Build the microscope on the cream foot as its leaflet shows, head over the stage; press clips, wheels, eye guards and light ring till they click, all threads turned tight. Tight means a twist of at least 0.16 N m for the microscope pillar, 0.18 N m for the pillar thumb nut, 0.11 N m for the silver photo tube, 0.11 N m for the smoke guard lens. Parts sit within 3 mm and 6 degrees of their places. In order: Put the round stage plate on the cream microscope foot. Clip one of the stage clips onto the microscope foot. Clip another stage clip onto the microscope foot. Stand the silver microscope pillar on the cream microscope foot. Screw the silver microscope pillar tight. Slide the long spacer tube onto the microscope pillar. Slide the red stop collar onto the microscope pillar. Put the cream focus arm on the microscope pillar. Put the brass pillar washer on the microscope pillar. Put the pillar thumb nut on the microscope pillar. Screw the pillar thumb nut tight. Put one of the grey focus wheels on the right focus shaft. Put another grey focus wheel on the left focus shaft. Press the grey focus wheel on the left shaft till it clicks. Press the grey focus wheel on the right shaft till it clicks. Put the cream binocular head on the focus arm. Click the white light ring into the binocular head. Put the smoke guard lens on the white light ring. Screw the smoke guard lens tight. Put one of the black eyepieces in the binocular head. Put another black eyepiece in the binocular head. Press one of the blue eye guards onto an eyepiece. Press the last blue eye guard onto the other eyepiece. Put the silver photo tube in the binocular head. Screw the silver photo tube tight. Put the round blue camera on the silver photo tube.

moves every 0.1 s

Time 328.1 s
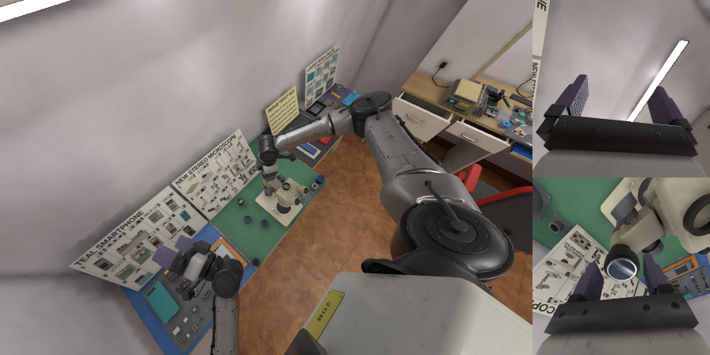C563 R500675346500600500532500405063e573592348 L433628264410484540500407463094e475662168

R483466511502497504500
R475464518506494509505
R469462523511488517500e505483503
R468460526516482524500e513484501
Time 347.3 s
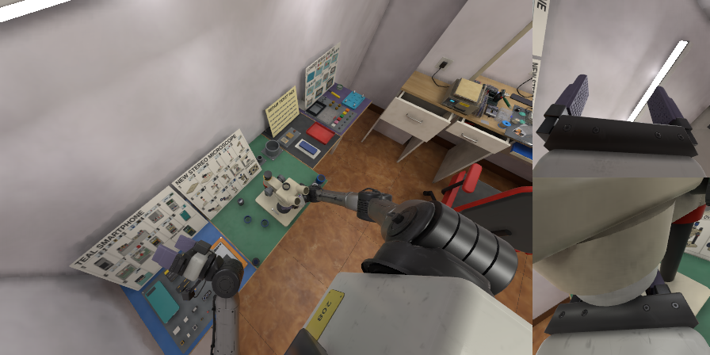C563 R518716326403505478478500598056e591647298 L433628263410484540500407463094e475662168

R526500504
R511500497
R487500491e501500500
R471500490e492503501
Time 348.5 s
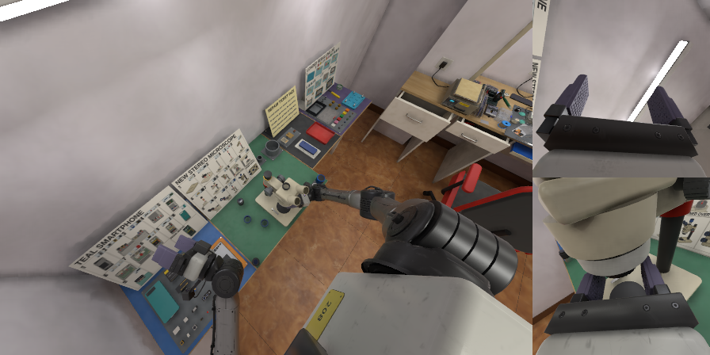C563 R523716327403505478478500597056e593646300 L433629263410484540500407463094e475662168

R500499503
R500499502
R501499498
R499499494
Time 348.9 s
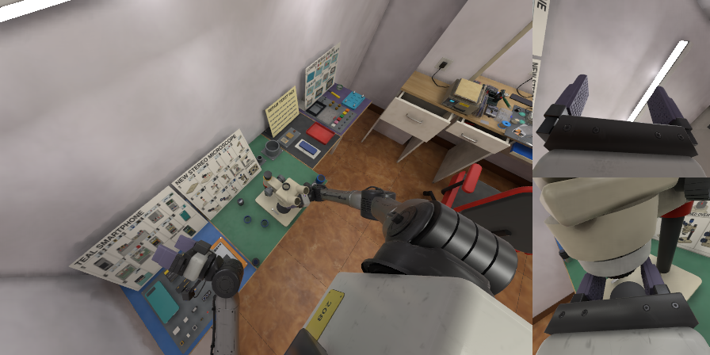C563 R523716327403505478478500598056e594646299 L433628264410484540500407463094e475662168

R486500490
R473500491
R474500497
R489500505
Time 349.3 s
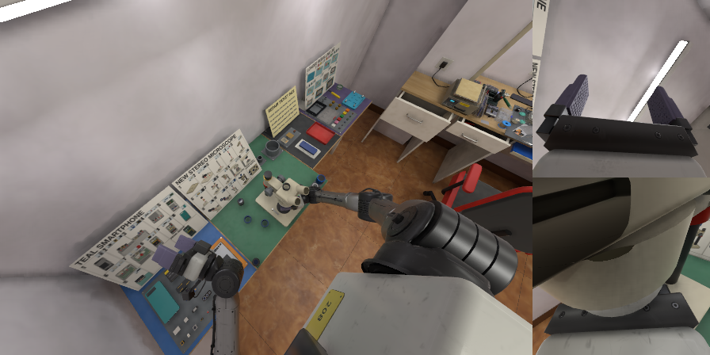C563 R515716325402505478478500598056e592647298 L433628263410484540500407463094e475662168

R514500511
R527500510
R526500504
R513499497
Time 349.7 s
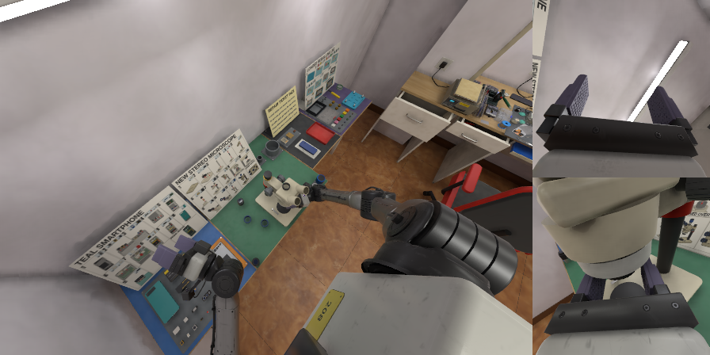C563 R522716327402505478478500598056e594646299 L433629264410484540500407463094e475662168

R488499491
R471500490
R474500497
R489500505
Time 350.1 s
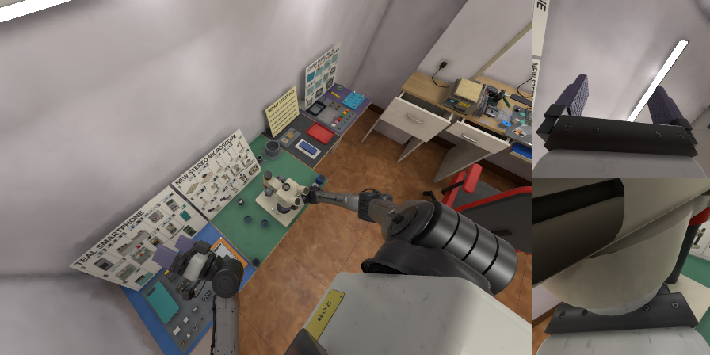C563 R515716325403505478478500598056e592647298 L433628263410484540500407463094e475662168

R514500510
R527500510
R526500504
R512499497
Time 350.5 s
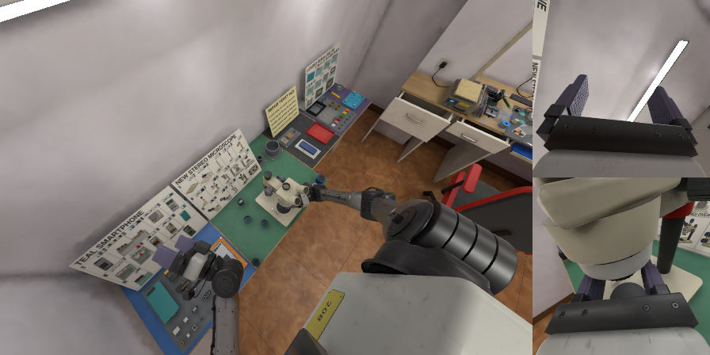C563 R523716327403505478478500598056e594646299 L433629264410484540500407463094e475662168

R489499491
R471500491
R473500497
R488500504
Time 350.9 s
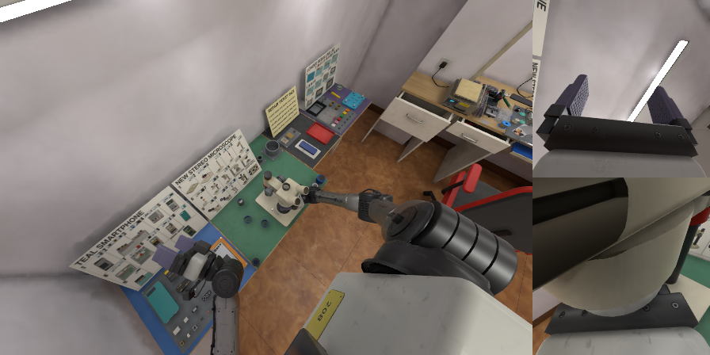C563 R515716325402505479479500598056e592648298 L433628263410484540500407463094e475662168

R514500510
R526500510
R521500505
R505500500
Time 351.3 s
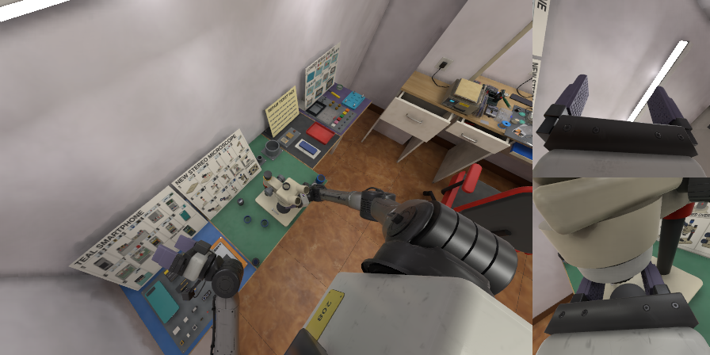C563 R522716327402505478478500598056e594646299 L433629264410484540500407463094e475662168

R495500497
R495500497
hold
hold
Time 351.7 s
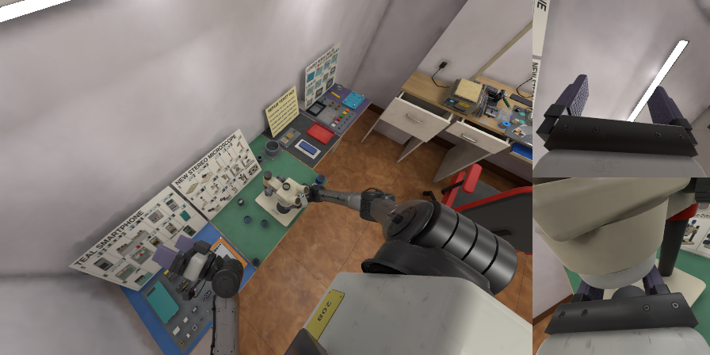C563 R520716326403505478478500598056e593647298 L433629264410484540500407463094e475662168

R500500500500500500491
hold
hold
hold
